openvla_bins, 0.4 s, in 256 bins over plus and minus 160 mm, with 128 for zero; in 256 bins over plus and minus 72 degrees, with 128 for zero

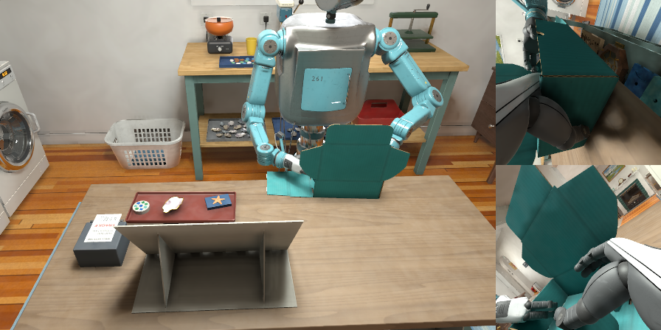R 269 -2 1278, 100 1 7, 6 48 -87, 64, tips 16 8 123, 21 87 126, 5 87 125. L 465 65 1294, 2 100 -5, 100 -2 4, 5, tips 12 -36 123, 21 -55 124, 4 -57 123. Base. Camera 1592, 0 -82 -57

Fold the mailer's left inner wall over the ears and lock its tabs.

128 128 128 128 128 128 181 128 128 128 128 128 128 128 128 128 128 124 125 128 128 128 1 128 129 128 128 128 128 128 128 128 128 128 128
